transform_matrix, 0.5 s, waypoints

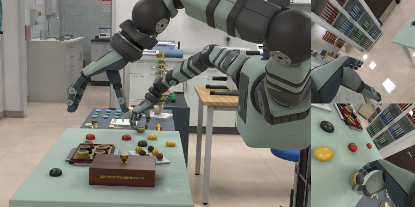R 453 -607 26, -1 0 -100, 92 39 -1, 34, tips 12 15 104, 20 61 105, 5 61 106, -8 34 55. L 468 376 309, 0 0 -100, -100 0 0, 81, tips 13 10 103, 18 -89 104, 3 -89 105, -11 -90 102. Base. Camera 329 1215 482, 3 -98 -19, -100 -4 3
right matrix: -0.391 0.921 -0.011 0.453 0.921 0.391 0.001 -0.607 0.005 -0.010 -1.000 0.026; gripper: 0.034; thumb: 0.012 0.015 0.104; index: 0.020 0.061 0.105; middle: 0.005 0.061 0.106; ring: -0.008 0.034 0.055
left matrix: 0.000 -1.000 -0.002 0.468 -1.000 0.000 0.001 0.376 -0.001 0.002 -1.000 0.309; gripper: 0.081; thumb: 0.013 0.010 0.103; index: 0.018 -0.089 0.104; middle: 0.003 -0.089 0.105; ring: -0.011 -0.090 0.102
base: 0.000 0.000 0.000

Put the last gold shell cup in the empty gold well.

right matrix: -0.457 0.889 -0.012 0.471 0.889 0.457 0.003 -0.559 0.008 -0.009 -1.000 0.081; gripper: 0.017; thumb: 0.013 0.027 0.103; index: 0.019 0.056 0.104; middle: 0.005 0.055 0.104; ring: -0.008 0.034 0.052
left matrix: 0.000 -1.000 -0.002 0.468 -1.000 0.000 0.001 0.375 -0.001 0.002 -1.000 0.309
